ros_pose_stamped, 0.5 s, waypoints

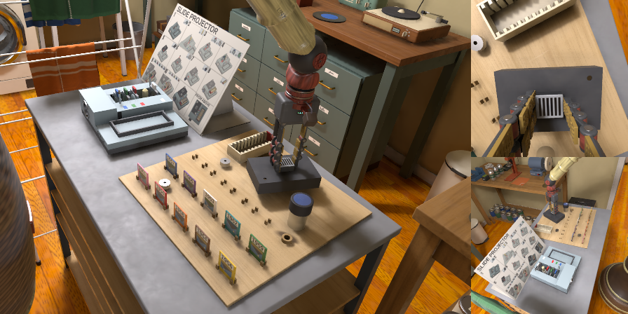R 784 43 89, 1 0 -100, 97 -24 1, 39. Base. Camera 226 -590 671, 44 68 -58, 87 -48 10
pose: {position: {x: 0.7837, y: 0.0434, z: 0.0888}, orientation: {x: 0.787, y: 0.617, z: 0.003, w: 0.001}}
gripper: {position: 0.0392}
base: {forward: 0.0000, left: 0.0000, turn_left: 0.000}

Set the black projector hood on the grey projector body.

pose: {position: {x: 0.6530, y: 0.1955, z: 0.1336}, orientation: {x: 0.750, y: 0.662, z: -0.001, w: 0.001}}
gripper: {position: 0.0306}
base: {forward: 0.0000, left: 0.0001, turn_left: 0.000}
